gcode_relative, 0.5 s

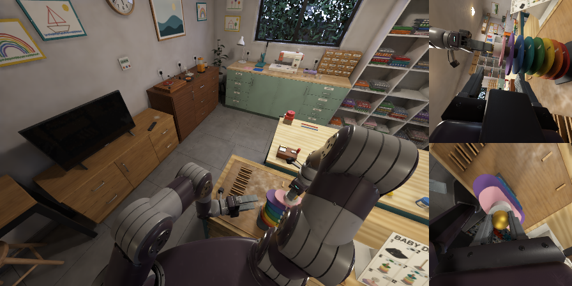R 268 -400 349, 0 1 -100, 41 -91 -1, 35. L 279 -227 300, 1 -100 -1, -1 1 -100, 70. Base. Camera 23 -13 946, 72 -10 -69, -14 -99 0

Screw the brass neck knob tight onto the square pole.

T1 G91 G1 X0.3 Y-0.3 Z-0.3 A-0.8 B0.0 C-51.4 S46.7
T2 G91 G1 X-0.1 Y-0.4 Z-0.1
